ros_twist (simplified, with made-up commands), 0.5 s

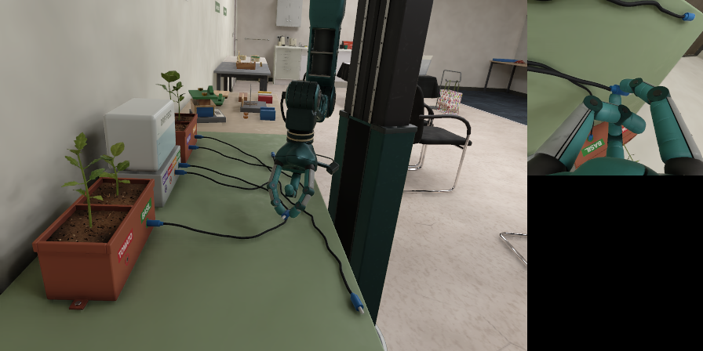R 265 255 76, 35 48 -80, 47 65 59, 22, tips 0 29 106, 14 8 154, -10 6 153. Base. Camera 569 896 434, -33 -87 -37, -94 34 5

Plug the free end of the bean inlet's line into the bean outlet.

twist: {linear: {x: 0.140, y: -0.185, z: -0.003}, angular: {x: -0.01, y: 0.01, z: -1.05}}
gripper: {position: 0.007}
thumb: {thumb_x: 0.000, thumb_y: 0.000, thumb_z: 0.000}
index: {index_x: 0.000, index_y: 0.000, index_z: 0.000}
middle: {middle_x: 0.000, middle_y: 0.000, middle_z: 0.000}
cmd_vel: {linear: {x: 0.000, y: 0.000}, angular: {z: 0.000}}
